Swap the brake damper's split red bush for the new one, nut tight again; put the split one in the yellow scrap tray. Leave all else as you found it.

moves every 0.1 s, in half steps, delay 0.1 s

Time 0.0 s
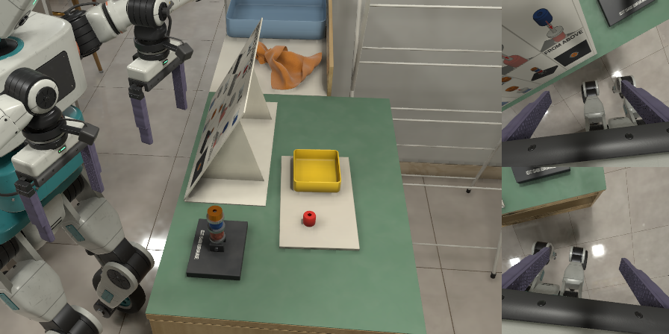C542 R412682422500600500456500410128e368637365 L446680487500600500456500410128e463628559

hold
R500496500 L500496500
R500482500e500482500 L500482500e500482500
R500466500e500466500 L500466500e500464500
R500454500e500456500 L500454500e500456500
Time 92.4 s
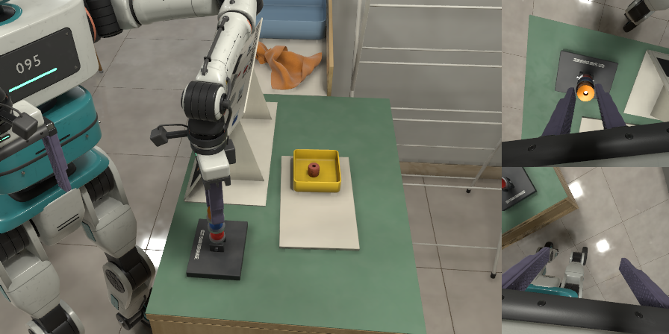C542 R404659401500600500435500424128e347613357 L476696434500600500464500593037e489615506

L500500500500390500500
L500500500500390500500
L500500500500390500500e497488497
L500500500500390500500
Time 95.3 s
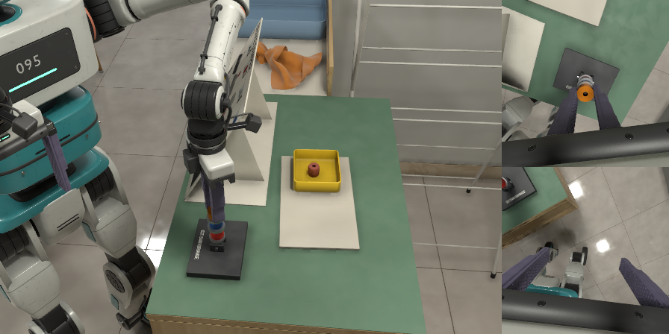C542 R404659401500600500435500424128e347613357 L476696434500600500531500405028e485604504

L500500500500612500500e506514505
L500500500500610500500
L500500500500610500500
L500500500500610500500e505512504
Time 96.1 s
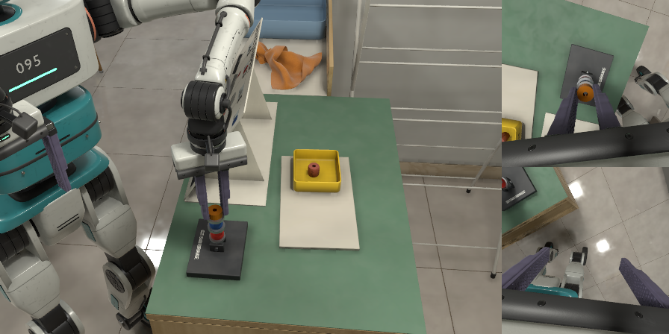C542 R404659401500600500435500424128e347613357 L476696434500600500402500480028e488611506

L500500500500610500500
L502500501500610500500e503512500
L502500501500610500500
L502500501500610500500e502506501
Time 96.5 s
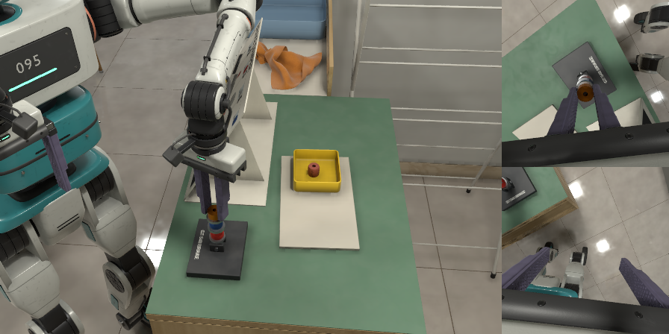C542 R404659401500600500435500424128e347613357 L476696434500600500419500559028e489613506

L502500501500610500500
L503500500500610500500
L503500500500610500500e501508498
L503500500500610500500
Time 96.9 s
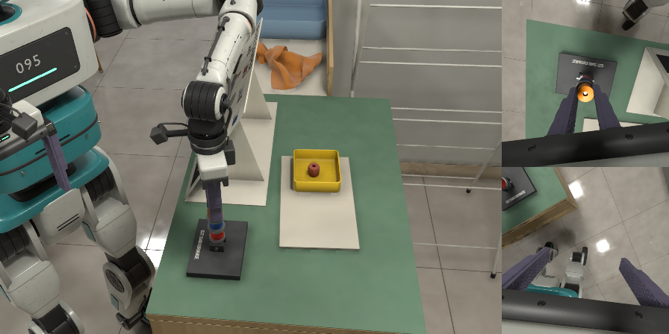C542 R404659401500600500435500424128e347613357 L476696434500600500489500599028e489616507

L503500500500610500500
L503500500500610500500e502506501
L501500498498610499500
L501500498498610499514
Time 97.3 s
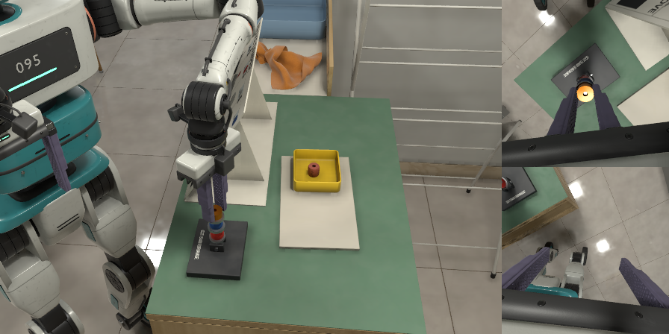C542 R404659401500600500435500424128e347613357 L476696434500600500566500575028e490618507

L501500498500600500509e500502500
L501500498500584500500
L500500500500550500500
hold
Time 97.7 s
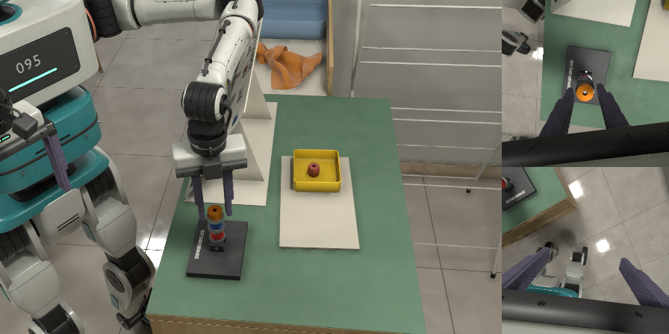C542 R404659401500600500435500424128e347613357 L476696434500600500599500516042e490619507

hold
hold
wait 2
L500500500500466500500
L500500500500428500500
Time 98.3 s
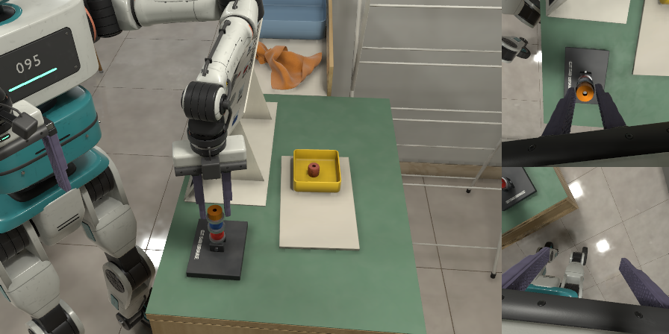C542 R404659401500600500435500424128e347613357 L476696434500600500599500513037e490619507

L500500500500406500500e498492499
L500500500500396500500
L500500500500390500500e498490499
L500500500500388500500
